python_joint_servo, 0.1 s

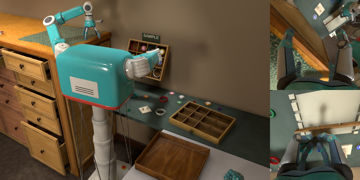R joints 83 13 -94 97 79 -71 73, 315 29 83, -1 -1 -100, 87 50 -1, 20, tips 0 -17 123, 17 0 123, 0 17 123, -17 0 123. L joints 98 75 -60 106 -63 109 -31, 386 290 461, 0 0 -100, 0 -100 0, 126, tips 0 73 123, 73 0 123, 0 -73 123, -73 0 123. Torso joints 539. Base. Camera -1083 -797 1021, 78 38 -50, 43 -90 -2
right.servo_j([1.444, 0.223, -1.639, 1.693, 1.378, -1.245, 1.268])
right.gripper.move(0.020)
right.move_thumb(0.000, -0.017, 0.123)
right.move_index(0.017, 0.000, 0.123)
right.move_middle(0.000, 0.017, 0.123)
right.move_ring(-0.017, 0.000, 0.123)
left.servo_j([1.705, 1.317, -1.045, 1.858, -1.105, 1.901, -0.543])
left.gripper.move(0.126)
left.move_thumb(0.000, 0.073, 0.123)
left.move_index(0.073, 0.000, 0.123)
left.move_middle(0.000, -0.073, 0.123)
left.move_ring(-0.073, 0.000, 0.123)
torso.move(0.539)
base.move(0.000, 0.000, 0.000)

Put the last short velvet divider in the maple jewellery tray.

right.servo_j([1.448, 0.091, -1.621, 1.548, 1.395, -1.248, 1.146])
right.move_middle(0.000, 0.016, 0.123)
right.move_ring(-0.017, 0.000, 0.122)
